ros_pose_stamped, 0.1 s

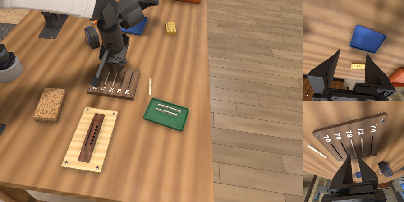R 370 2 44, 3 35 -94, -100 8 0, 20. L 400 293 111, 2 2 -100, 4 100 2, 75. Camera 488 -528 563, 1 64 -77, 100 7 7
right_pose: {position: {x: 0.3698, y: 0.0017, z: 0.0443}, orientation: {x: -0.668, y: 0.722, z: 0.121, w: 0.132}}
right_gripper: {position: 0.0197}
left_pose: {position: {x: 0.3995, y: 0.2927, z: 0.1113}, orientation: {x: 0.022, y: 1.000, z: 0.011, w: 0.012}}
left_gripper: {position: 0.0750}

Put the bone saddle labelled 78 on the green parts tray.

right_pose: {position: {x: 0.3710, y: 0.0030, z: 0.0434}, orientation: {x: -0.668, y: 0.721, z: 0.121, w: 0.136}}
left_pose: {position: {x: 0.3995, y: 0.2926, z: 0.1113}, orientation: {x: 0.022, y: 1.000, z: 0.011, w: 0.012}}
